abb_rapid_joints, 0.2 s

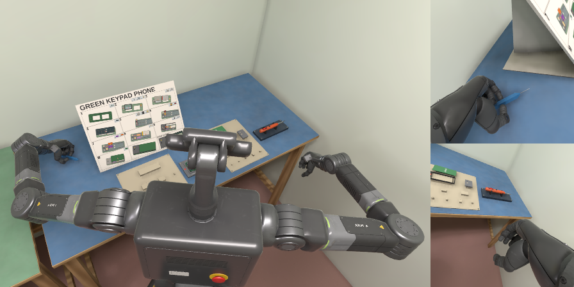R joints 5 84 -14 108 76 -43 25, 435 -421 75, 0 17 -99, 100 0 0, 32, tips 15 24 124, 21 70 125, 4 71 125, -13 71 122, -28 73 109. L joints 18 62 -1 55 91 -66 -44, 430 614 -7, -3 -17 -98, -99 16 0, 3, tips 17 -33 107, 18 -60 108, 6 -43 74, -10 -40 66, -22 -39 60. Torso joints 295. Base. Camera -316 1 1015, 67 -2 -74, 6 -99 9
T_ROB_R: MoveAbsJ [5.1,84.5,-14.2,107.7,75.6,-43.3,25.3], vmax, fine, tool0;
T_ROB_R: g_MoveTo 31.7;
T_ROB_R: Set_thumb [15.3,23.6,124.0];
T_ROB_R: Set_index [20.9,69.9,125.4];
T_ROB_R: Set_middle [4.3,70.7,125.1];
T_ROB_R: Set_ring [-12.5,70.7,121.7];
T_ROB_R: Set_little [-27.6,72.6,109.0];
T_ROB_L: MoveAbsJ [18.5,62.0,-1.0,54.5,91.4,-65.8,-44.3], vmax, fine, tool0;
T_ROB_L: g_MoveTo 3.3;
T_ROB_L: Set_thumb [17.1,-33.3,106.6];
T_ROB_L: Set_index [18.1,-59.7,108.2];
T_ROB_L: Set_middle [6.3,-43.4,74.3];
T_ROB_L: Set_ring [-9.9,-40.1,66.4];
T_ROB_L: Set_little [-21.6,-39.1,59.8];
Set_torso [294.5];
Set_base [0.0,0.0,0.0];

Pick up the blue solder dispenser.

T_ROB_R: Set_thumb [15.4,23.6,123.9];
T_ROB_R: Set_index [21.0,69.6,125.3];
T_ROB_R: Set_middle [4.2,70.6,125.2];
T_ROB_R: Set_ring [-12.5,70.6,121.7];
T_ROB_R: Set_little [-27.5,72.4,109.5];
T_ROB_L: g_MoveTo 0.0;
T_ROB_L: Set_thumb [18.1,-37.3,103.6];
T_ROB_L: Set_index [19.1,-54.7,105.2];
T_ROB_L: Set_middle [6.3,-43.5,71.3];
T_ROB_L: Set_ring [-9.9,-40.1,63.4];
T_ROB_L: Set_little [-20.6,-39.1,56.8];
Set_base [0.0,0.1,0.0];
